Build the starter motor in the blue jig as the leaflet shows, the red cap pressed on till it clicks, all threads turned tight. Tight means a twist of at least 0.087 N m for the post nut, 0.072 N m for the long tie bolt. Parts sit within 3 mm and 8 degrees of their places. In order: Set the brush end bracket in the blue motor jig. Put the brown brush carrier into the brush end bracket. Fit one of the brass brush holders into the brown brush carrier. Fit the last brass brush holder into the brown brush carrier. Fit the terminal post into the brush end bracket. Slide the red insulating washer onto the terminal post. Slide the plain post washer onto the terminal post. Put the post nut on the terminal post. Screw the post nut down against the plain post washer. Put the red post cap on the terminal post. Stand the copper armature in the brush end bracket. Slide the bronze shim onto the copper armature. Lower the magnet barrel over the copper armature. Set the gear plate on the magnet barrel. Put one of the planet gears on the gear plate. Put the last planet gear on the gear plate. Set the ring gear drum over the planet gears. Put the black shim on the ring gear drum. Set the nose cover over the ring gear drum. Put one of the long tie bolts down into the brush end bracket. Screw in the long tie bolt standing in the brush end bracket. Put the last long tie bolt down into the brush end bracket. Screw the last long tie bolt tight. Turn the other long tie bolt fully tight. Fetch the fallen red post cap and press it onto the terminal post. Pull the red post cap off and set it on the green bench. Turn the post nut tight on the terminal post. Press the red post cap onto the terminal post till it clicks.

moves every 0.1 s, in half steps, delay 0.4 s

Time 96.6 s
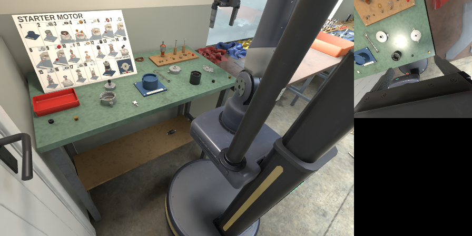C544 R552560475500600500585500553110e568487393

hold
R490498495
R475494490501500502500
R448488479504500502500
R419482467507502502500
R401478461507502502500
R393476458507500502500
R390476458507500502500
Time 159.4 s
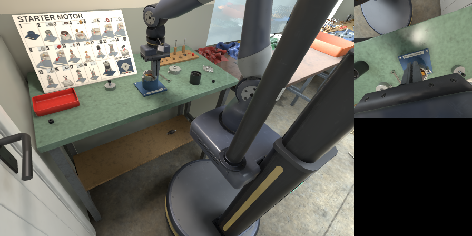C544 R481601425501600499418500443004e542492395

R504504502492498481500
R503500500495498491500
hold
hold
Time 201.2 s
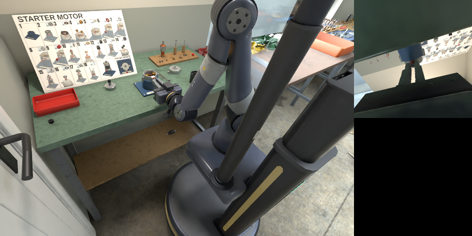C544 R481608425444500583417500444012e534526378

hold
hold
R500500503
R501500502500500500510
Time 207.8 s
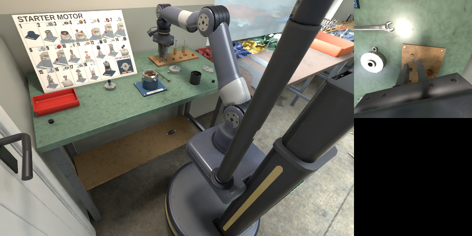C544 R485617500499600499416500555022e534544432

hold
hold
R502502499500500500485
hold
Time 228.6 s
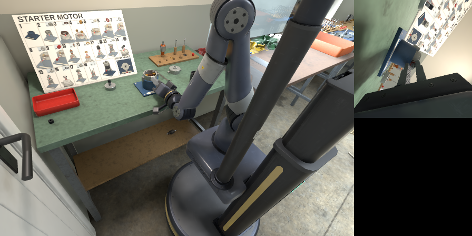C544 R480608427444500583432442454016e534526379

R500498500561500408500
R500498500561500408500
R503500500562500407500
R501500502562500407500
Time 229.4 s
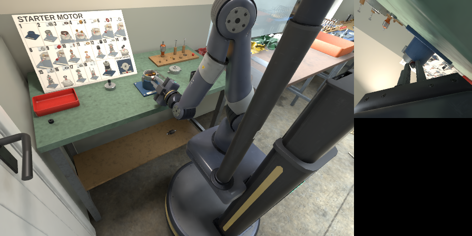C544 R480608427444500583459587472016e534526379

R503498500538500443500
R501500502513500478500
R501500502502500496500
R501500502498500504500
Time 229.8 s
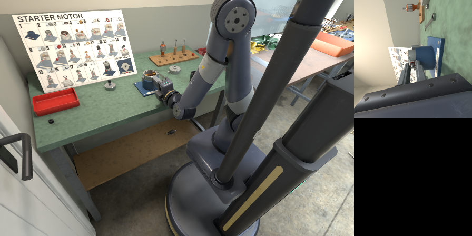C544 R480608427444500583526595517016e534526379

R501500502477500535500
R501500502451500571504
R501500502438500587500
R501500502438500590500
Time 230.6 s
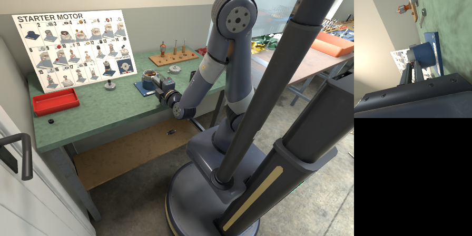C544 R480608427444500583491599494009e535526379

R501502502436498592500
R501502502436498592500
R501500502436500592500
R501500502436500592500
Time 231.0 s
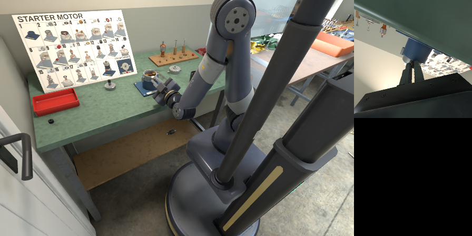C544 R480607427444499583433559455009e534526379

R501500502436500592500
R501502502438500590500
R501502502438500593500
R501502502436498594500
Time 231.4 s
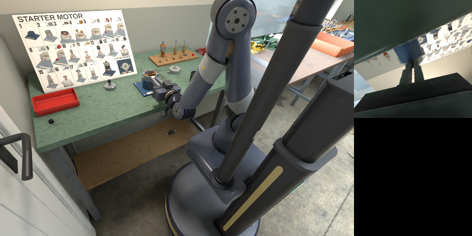C544 R480608427444500583419479445009e534526379

R501502502436498592500
R501500502436500592500
R501500502436500592500
R501502502440500586500
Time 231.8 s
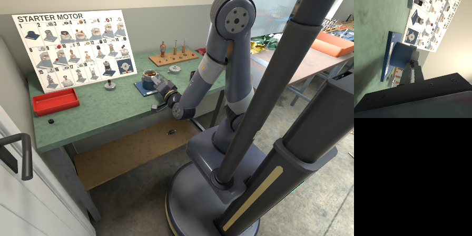C544 R480608427444499583459413472009e534526379

R501502502460500558500
R501502502486500520500
hold
hold
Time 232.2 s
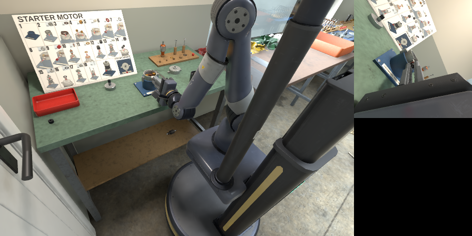C544 R480607427444500583526405517009e534526379

R501502502499500498510
R501502502499500498507
R501500502
hold
R501498502511500482500
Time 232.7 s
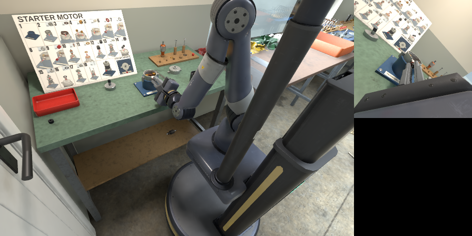C544 R480607427444500583542413528009e534526379

R501500502537500447500
R501500502556500418500
R501500502561500408500
R501498502562500407500
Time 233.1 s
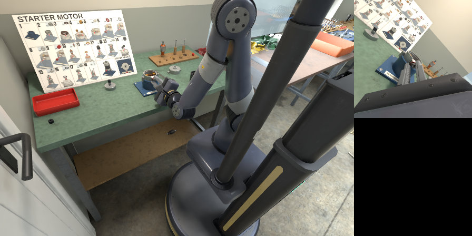C544 R480608427444500583541413528016e534526379

R501498502562500407500
R503498500562500410500
R503500500562500410500
R501500502562502410500
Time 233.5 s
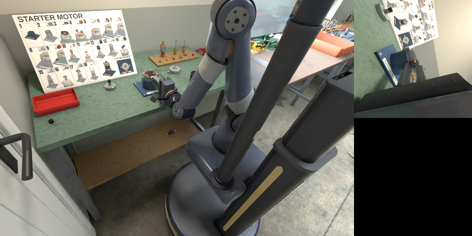C544 R480608427444500583491401494016e534526379

R501500502564502408500
R501500502562500407500
R501498502562500407500
R503498500562500410500
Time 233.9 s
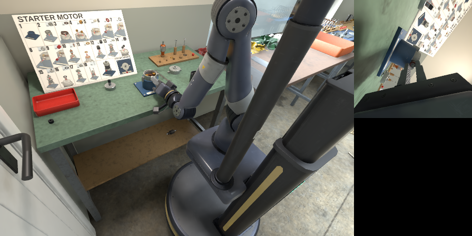C544 R480608427444500583433442454016e534526379

R503500500561500408500
R501500502562502407500
R501498502562500410500
R500500500561500408500
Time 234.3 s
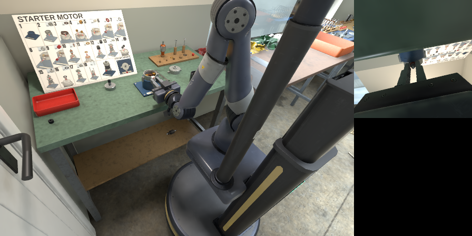C544 R480608427444500583419522445016e534526379

R501498502562500407500
R501498502562500407500
R503500500562502410500
R501500502551500427490
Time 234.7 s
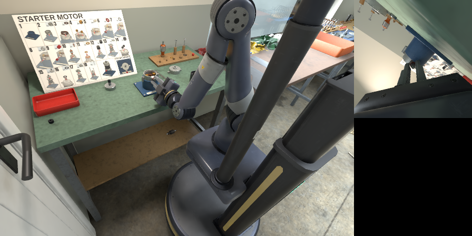C544 R480608427444500583459587472016e534526379

R501500502526500462500
R501498502506500489500
hold
R501498502489500518500
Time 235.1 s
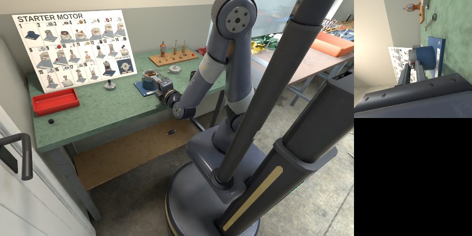C544 R480608427444500583526595518016e534526379

R501500502463500555500
R501500502444500582500
R501500502438500590500
R501500502438500593500
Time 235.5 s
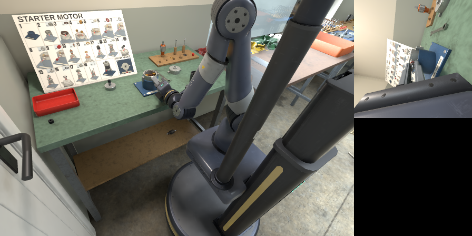C544 R480608427444500583542586528012e534526379

R501500502439500592500
R501502502439498592500
R501502502438498590500
R501502502436500592500
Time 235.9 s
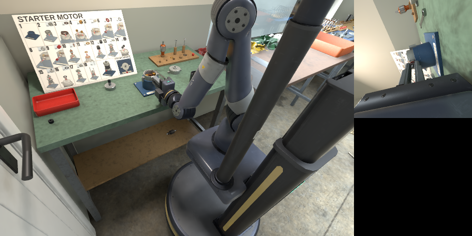C544 R480608427444500583491599493012e534526379

R501502502436500592500
R500502500438498590500
R500502500436498592500
R501502502436500592500
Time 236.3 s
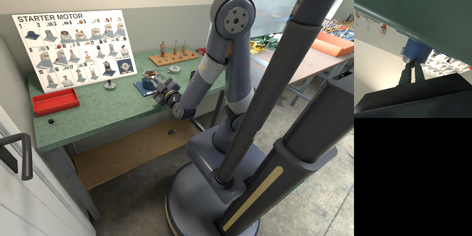C544 R480607427444499583433559455012e534526379

R501502502436500592500
R500502500436498592500
R500502500438498590500
R501502502438500593500
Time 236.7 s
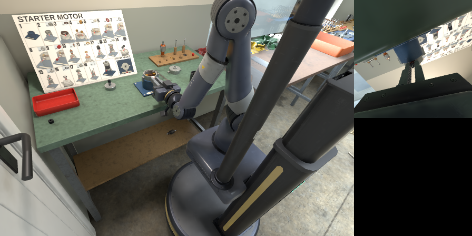C544 R480607427444500583419479445012e534526379

R501502502438500593500
R500500500436498592500
R501500502436498592500
R501500502450500574500
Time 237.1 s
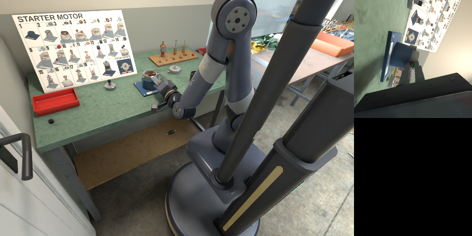C544 R480607427444500583459413472012e534526379

R501500502474500538500
hold
R501500502498500501500
hold
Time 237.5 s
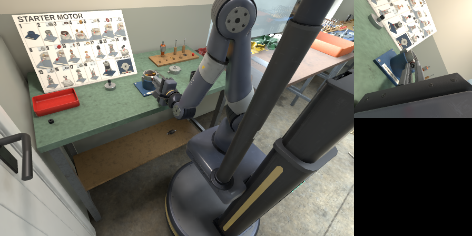C544 R480608427444500583526405518012e534526379

hold
R501498502500500500510
R501498502500500500504
hold
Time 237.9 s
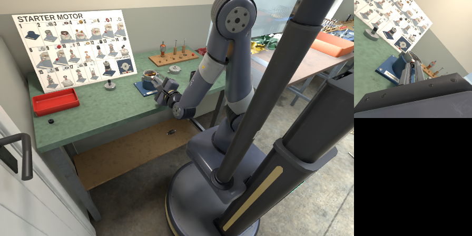C544 R480608427444500583541413528012e534526379

hold
R501500502510500487500
R501500502534500450500
R501500502554500419500
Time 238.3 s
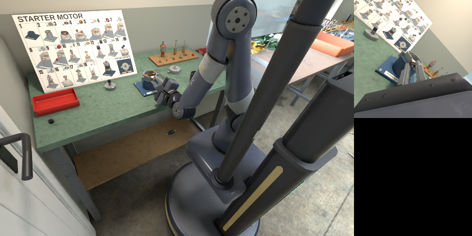C544 R480608427444500583541413528015e534526379

R501500502561500411500
R501500502562500410500
R501500502562502410500
R501498502562502407500
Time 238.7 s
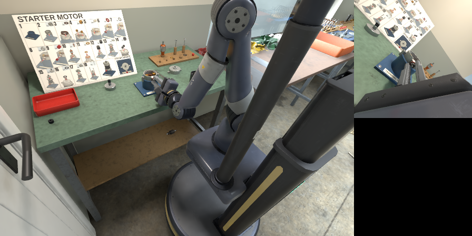C544 R480608427444500583526405518016e534526379

R501498502561500408500
R501498502562500407500
R501500502564500408500
R503500500564500408500
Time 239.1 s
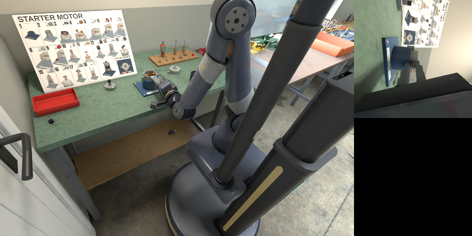C544 R480608427444500583460413473016e534526379

R503500500562502410500
R501498502561502408500
R500498500562500407500
R503498500561500408500
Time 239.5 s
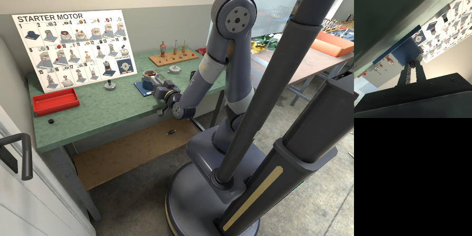C544 R480608427444500583419478445016e534526379

R501500502562500407500
R501500502562500407500
R501500502562500407500
R501500502562500407500
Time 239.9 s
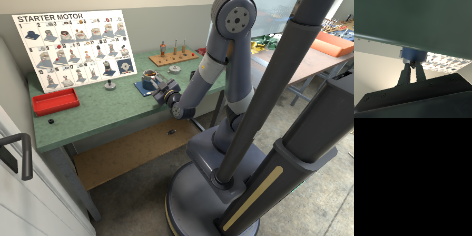C544 R480608427444500583432557454016e534526379

R501498502562500410500
R501498502553500423491
R501500502529500460500
hold
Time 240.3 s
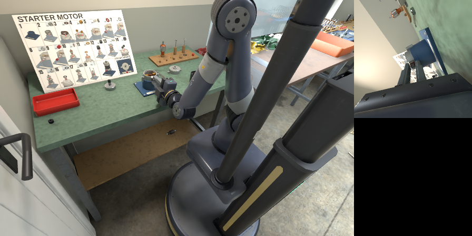C544 R480608427444500583491599493016e534526379

hold
R501500502489500515500
R501500502465500548500
R501500502444500579500
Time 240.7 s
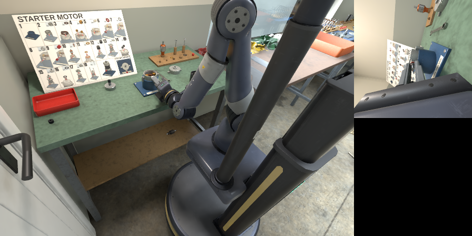C544 R480608427444500583541587528012e534526379

R501500502438500593500
R501500502439500592500
R501500502438500593500
R501500502438500590500
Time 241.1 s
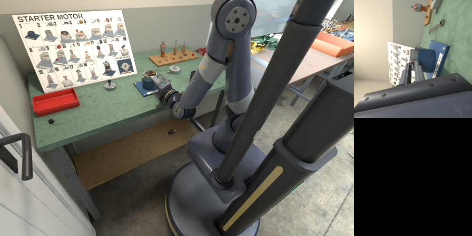C544 R480608427444500583527595518012e534526379

R501500502438498590500
R501500502438498593500
R501500502438500593500
R501500502438500593500
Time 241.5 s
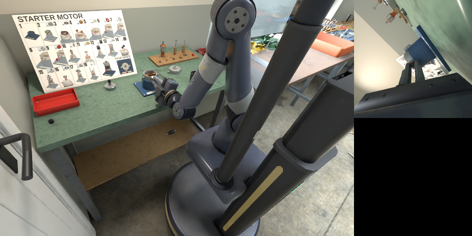C544 R480608427444500583459587473012e534526379

R501500502436500592500
R501500502436500592500
R501500502438500593500
R501500502438500593500
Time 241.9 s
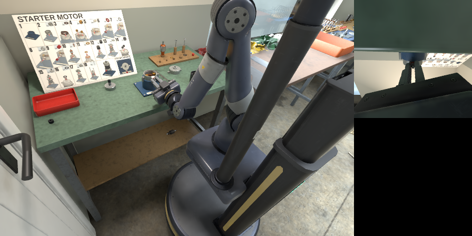C544 R480608427444500583419522445012e534526379

R501500502438500593500
R501500502436498594500
R501500502438498590500
R501500502438500590500
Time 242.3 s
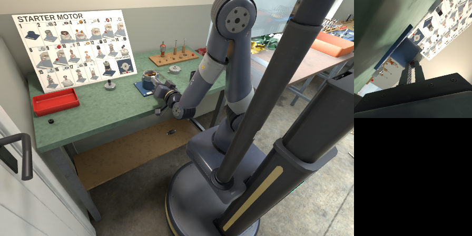C544 R480608427444500583432443454012e534526379

R501500502438500593500
R500500500447500580500
R501500502471500543500
hold
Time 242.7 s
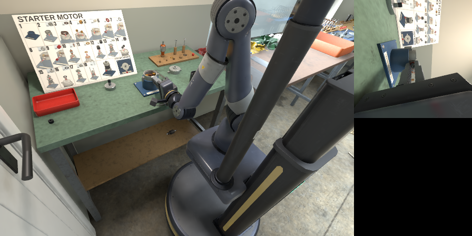C544 R480608427444500583490401493012e534526379

R501500502498498501500
hold
hold
R500500500500500500510
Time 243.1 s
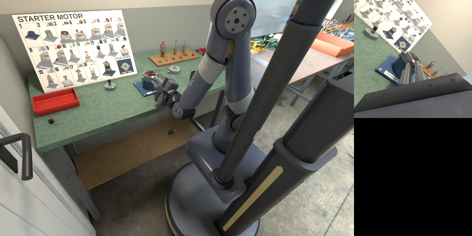C544 R480608427444500583541413527012e534526379

R500500500500500500504
R501500502505500490500
R501500502529502457500
R501498502551502424500
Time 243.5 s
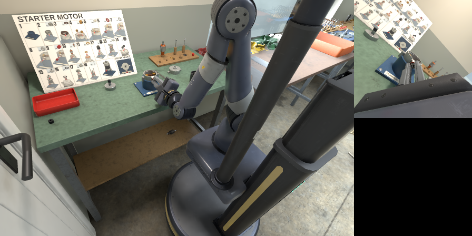C544 R480608427444500583541413528012e534526379

R501498502561500411500
R504498502561500411500
R503500503561500408500
R501500502562500407500
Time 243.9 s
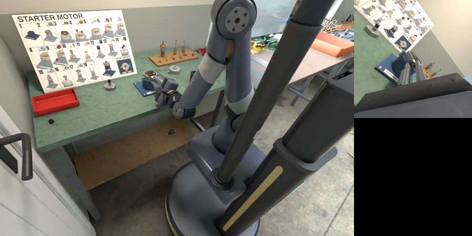C544 R480608427444500583529406520016e534526379

R501500502564502408500
R501500502564502408500
R501498502561500408500
R501498502562500407500
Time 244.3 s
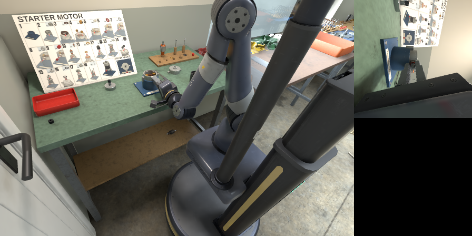C544 R480608427444500583463410475016e534526379

R503500500564500406500
R500500500561500408500
R500498500561500408500
R503498500562500410500
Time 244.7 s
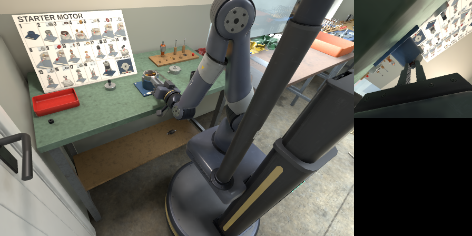C544 R480608427444500583420473446016e534526379

R503500500564500408500
R501500502562500407500
R501500502562500407500
R501498502562500410500
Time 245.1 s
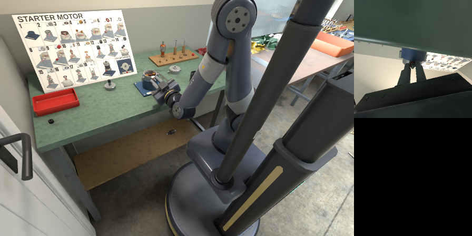C544 R480608427444501583430554452016e534526379

R501500502562502407500
R501500502557502416491
R501500502534500450500
hold
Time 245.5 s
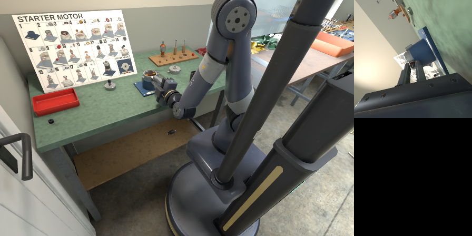C544 R480608427444500583486599490016e534526379

hold
R501498502494500508500
R501498502473500539500
R501500502453500572500
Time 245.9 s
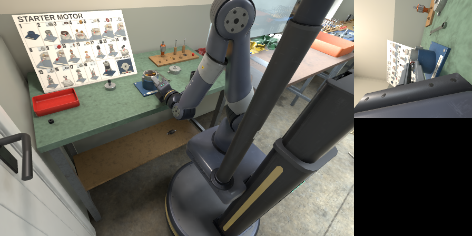C544 R480608427444500583541587528012e534526379

R501500502444500585500
R501500502442498586500
R501500502441498588500
R501500502441500585500
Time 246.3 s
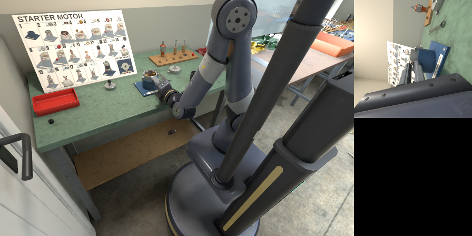C544 R480608427444500583530593520012e535526379

R501500502441500585500
R501502502441500588500
R501502502441500588500
R500502500441500588500
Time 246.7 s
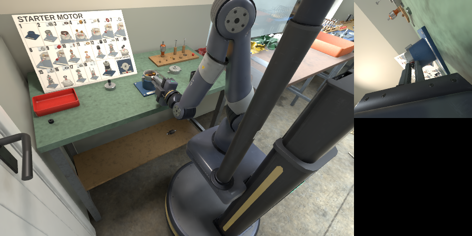C544 R480608427444500583467592478012e534526379

R500502500441498585500
R501502502441498585500
R501502502438498587500
R501502502446500578500
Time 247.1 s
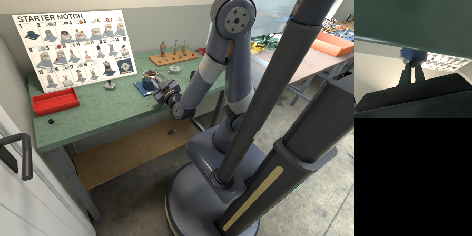C544 R480607427444499583423536448012e534526379

R501502502468500546500
R500502500
R500502500497500503500
hold
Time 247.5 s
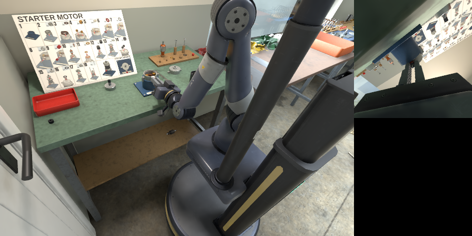C544 R480607427444500583424460448012e534526379

hold
R500502500513500478500
R500502500526500457500
R500502500532500449500
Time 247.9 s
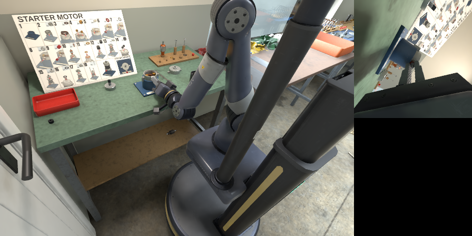C544 R480607427444499583435438456012e534526379

R500502500531498453500
R500502500519498470500
R501502502508500488500
hold
